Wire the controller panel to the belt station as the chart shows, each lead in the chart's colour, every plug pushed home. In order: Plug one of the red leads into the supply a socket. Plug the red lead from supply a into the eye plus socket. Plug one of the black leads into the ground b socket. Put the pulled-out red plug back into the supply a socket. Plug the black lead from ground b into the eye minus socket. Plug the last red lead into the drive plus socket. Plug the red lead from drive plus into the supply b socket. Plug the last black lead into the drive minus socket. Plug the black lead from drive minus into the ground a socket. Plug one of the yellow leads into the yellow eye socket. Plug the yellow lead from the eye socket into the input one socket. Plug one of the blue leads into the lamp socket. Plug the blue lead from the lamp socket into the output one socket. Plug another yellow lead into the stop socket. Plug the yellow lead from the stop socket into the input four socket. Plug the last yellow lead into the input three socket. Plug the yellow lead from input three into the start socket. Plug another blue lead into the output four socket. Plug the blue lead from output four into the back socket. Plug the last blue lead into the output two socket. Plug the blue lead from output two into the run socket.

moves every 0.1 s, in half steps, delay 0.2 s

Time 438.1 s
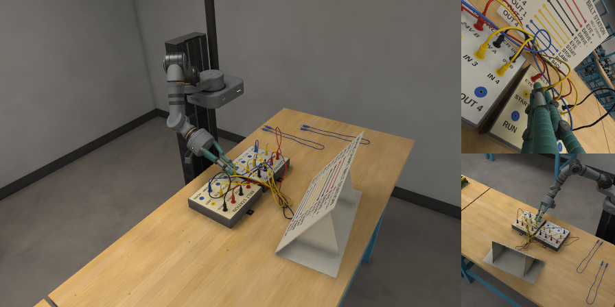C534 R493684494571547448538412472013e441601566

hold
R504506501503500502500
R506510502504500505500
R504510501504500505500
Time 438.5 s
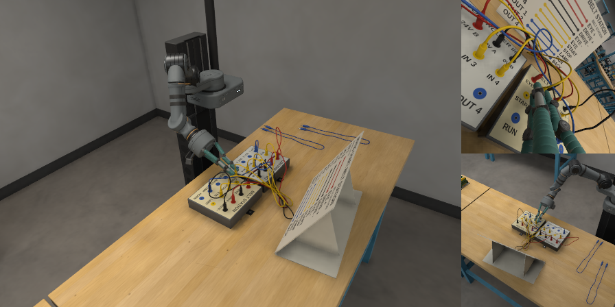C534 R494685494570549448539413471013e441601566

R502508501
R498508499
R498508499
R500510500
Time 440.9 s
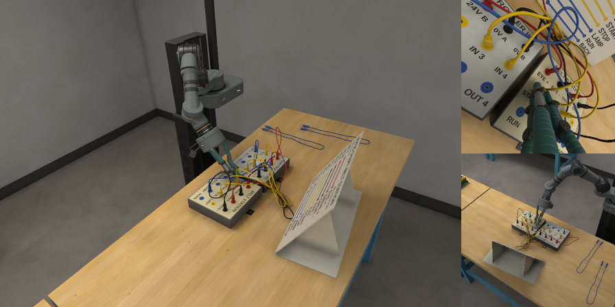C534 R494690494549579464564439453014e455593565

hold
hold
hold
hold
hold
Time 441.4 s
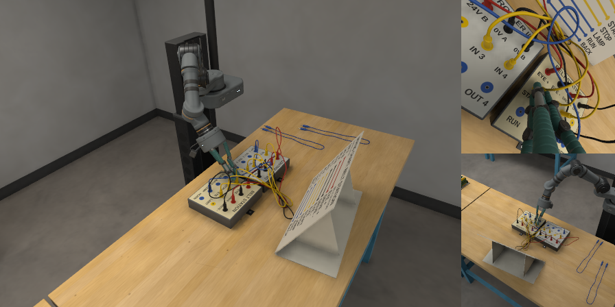C534 R494689494548580465564440452014e456592565

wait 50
R502498501500500500510
hold
hold
R499500502
hold
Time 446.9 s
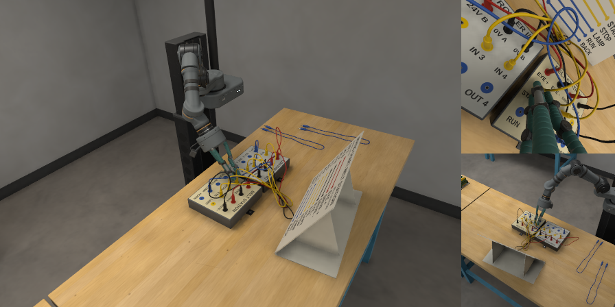C534 R495689494548580465564440452024e456592565

R496492502
R495482504
R490468508
R485454512
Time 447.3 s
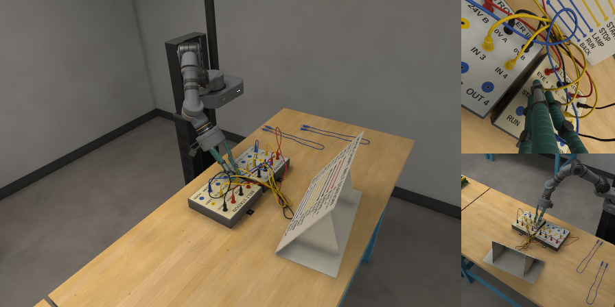C534 R494687494548580465564440452024e455591566

R485440516503500502500
R489430524509500504500
R494420532516500505500
R497414541522498507500
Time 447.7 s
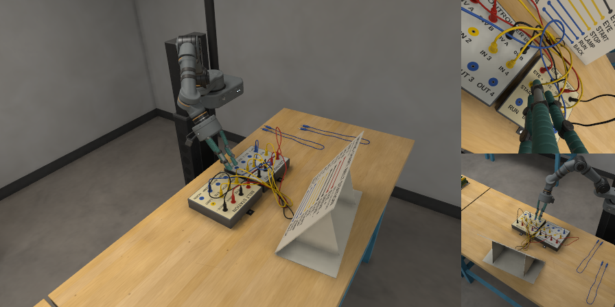C534 R491677497548581466565441451024e455585571

R506426554525498509500
R520446565525500509500
R539470576522498510500
R553488587521496511500
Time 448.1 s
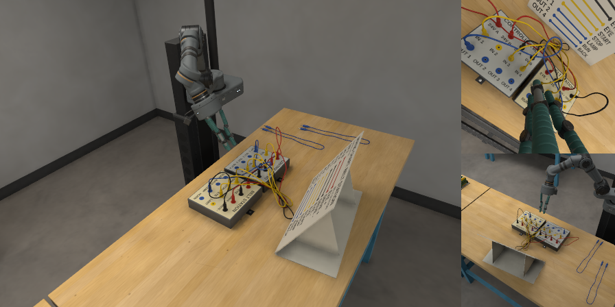C534 R491660507543588479567453443024e458578578

R559498593521496511500
R560500594521496511500
R560500594521496511500e535488530
R560500594520496513500
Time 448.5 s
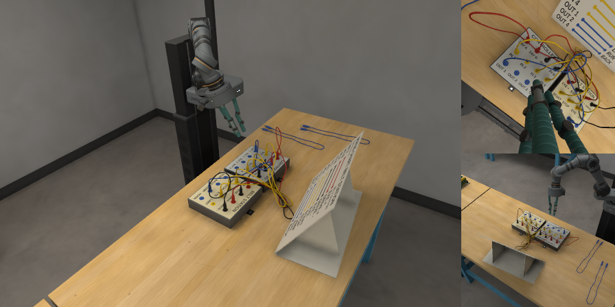C534 R504657529535593495572469438024e468572588

R557500592517496514500
R560500591515496514500
R562500595515496514500
R560498594513496516500
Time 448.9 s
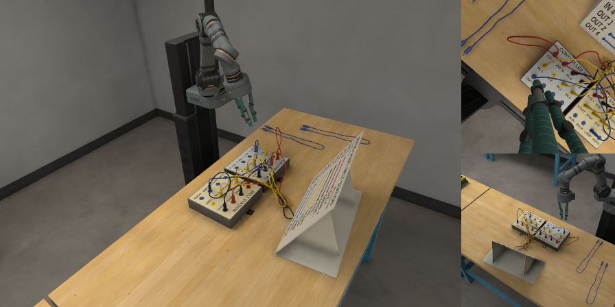C534 R515657546527596506575482437024e474570594

R557500592512496518500
R556504589511496519500
R554520585510496521500
R548538577509496520500
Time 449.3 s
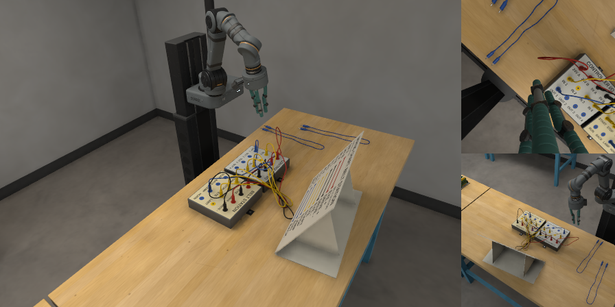C534 R528656567515598514578498437024e484568602

R541560565506496520500
R534578558505498522500
R532586554504498524500
R532586554502498523500
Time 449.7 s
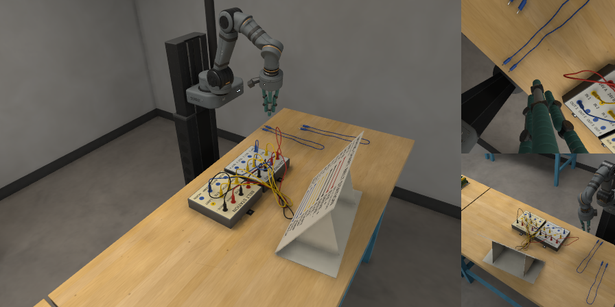C534 R538667583498598520579514440024e498569604

R530584553500500522500
R529580550501500520500
R523560539500500514500
R514540526499500509500
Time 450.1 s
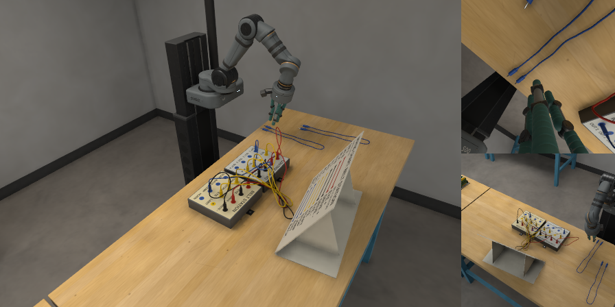C534 R545686594480595522575530441024e519576602

R506518513499500504500
R502506504
hold
hold
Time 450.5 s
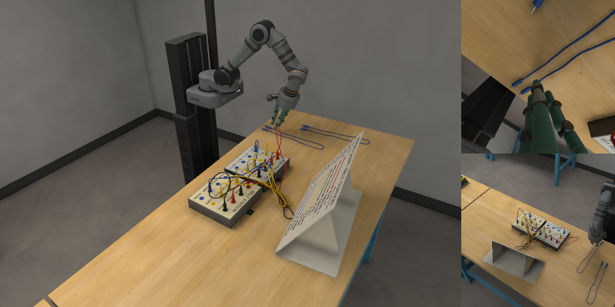C534 R547693599473594522573535441024e531583603

hold
hold
R490504508503500502500
R479510515506500506500
R470514521506498509500
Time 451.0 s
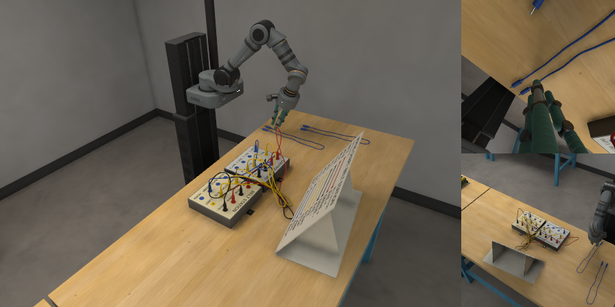C534 R547694599473594522573535441024e531583603

R465518528508498510500
R464520529510500511500
R466520526508500510500
R476522518505500508500
